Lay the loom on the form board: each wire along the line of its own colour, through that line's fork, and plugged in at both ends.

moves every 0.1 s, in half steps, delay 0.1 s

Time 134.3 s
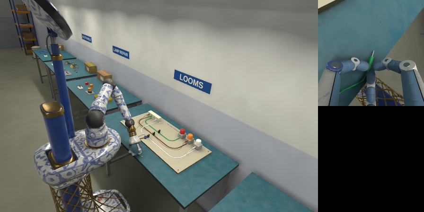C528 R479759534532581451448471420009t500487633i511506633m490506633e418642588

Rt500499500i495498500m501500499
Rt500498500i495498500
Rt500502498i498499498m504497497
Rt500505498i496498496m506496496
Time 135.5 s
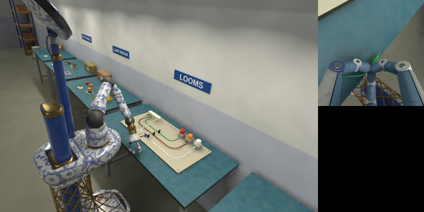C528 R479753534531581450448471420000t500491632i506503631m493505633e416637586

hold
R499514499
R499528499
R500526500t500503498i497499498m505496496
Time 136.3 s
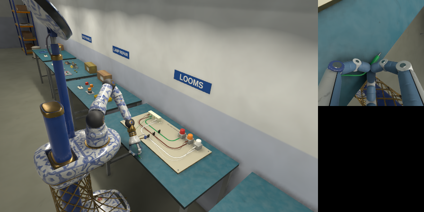C528 R479758533531581450448470420006t500488632i509505632m491505632e417642588

R507500490t500503501i498499501m502498501
R506502494t500505500i496498500
R503504497t500505500i496498500m504497500
R500504500t500501500i495498500m501500499
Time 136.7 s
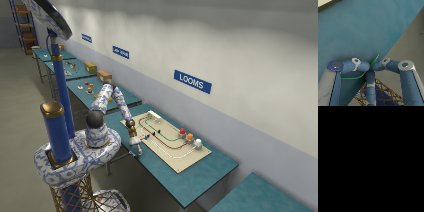C528 R480758532531581450448470420007t500488633i510505633m490506633e419642588

Rt500499500i496498500
Rt500502499i499499499m503498498
R500502500t500504498i497498497m507496496
hold
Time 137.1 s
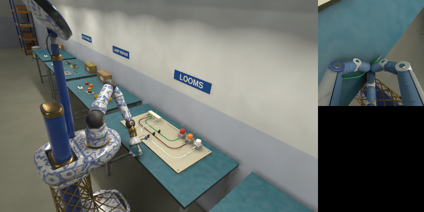C528 R480759532531581450448471420003t500490633i507504632m491506633e419643588

Rt500505497i497498497m507495495
R499502499i495497497m507495495
Rt500506496i495497496m507495494
Ri494497496m508495494
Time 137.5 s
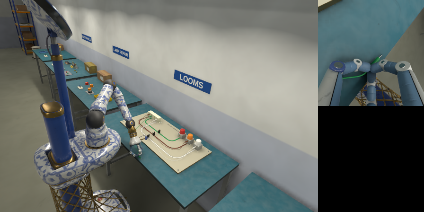C528 R480759532531581450448471420001t500491633i506503631m492505633e419643588

Rt500507496m509494493
Rt500507495i493496495
R499496499t500508495m510493492
R500488500t500508494i492495494m511493491
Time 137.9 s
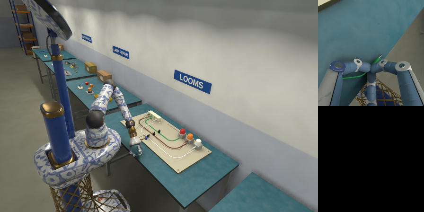C528 R480759532531581450448471420000t500491633i506503631m492505633e419642588

R500474500t500507495i493496495m510493492
R500466500t500506496i494497496m508494493
R499474499
hold
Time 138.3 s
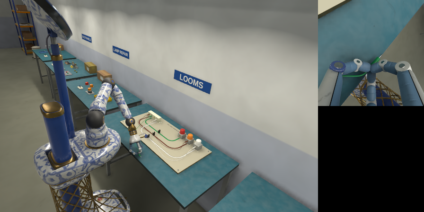C528 R480754532531581450448471420000t500491633i506503631m492505633e417639586

hold
hold
R507488510499494499500
R511474523499486499500
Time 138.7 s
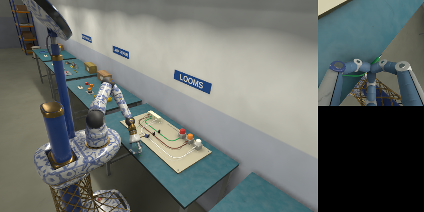C528 R480752533532581450449470419000t500491633i506503631m492505633e416638586

R515458535499476499500
R519446543499470499500
R524438550497466497500i494496496m509494493
R525432557497462497500t500507495i493496495m510493492
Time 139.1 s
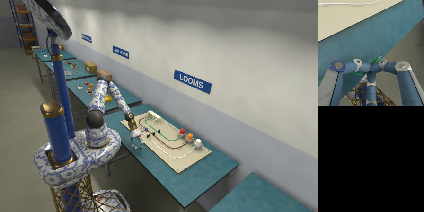C528 R484744540541580456463470412000t500491633i506503631m492505633e409633584

R528428560497460497500t500508494i492495494m511493491
R528428560496460496500t500509494i491495493m512492490
R529428561496460496500
R529428561499460496500
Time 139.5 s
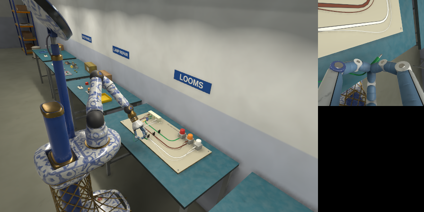C528 R490729552553578467488468406000t500491633i505503631m492505633e400623578

R529428558499460496500
R529430558499460496500
R528428560499460496500
R528428560500460494500
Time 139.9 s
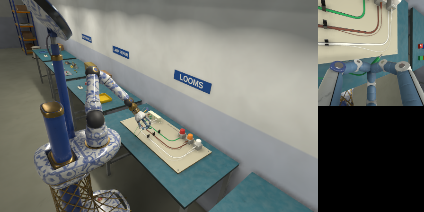C528 R496711567563576485518467407000t500491633i505503631m492505633e396611567

R529430558500462494500
R529430558500462494500
R528428560501460496500t500508495i492496495m510493492
R529428558501460496500t500507496i493496496m509494493
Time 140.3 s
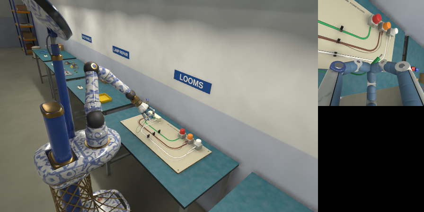C528 R502696580567574504542466416000t500491633i505503631m492505633e399601557

R529430558501460496500i494496496
R531430560501460496500
R531430560501460496500t500507495i493496495
R534434557501462496500m510493492
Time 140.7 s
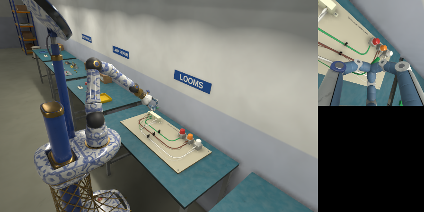C528 R509681593565572523563465431000t500492633i505503631m492505634e409592544

R543442555503462497500
R555450553503462497500
R566470541503466497500t500508494i491495494m511492491e592498468
R573492532504472499500t500509493i490494493m512492490e592510485
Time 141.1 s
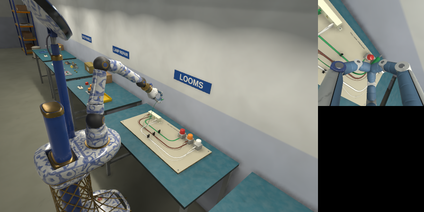C528 R519671604559570540578463449000t500492633i505503632m492505634e426589535

R580518519503480500500
R589542505i490494492
R585556495
R571562489
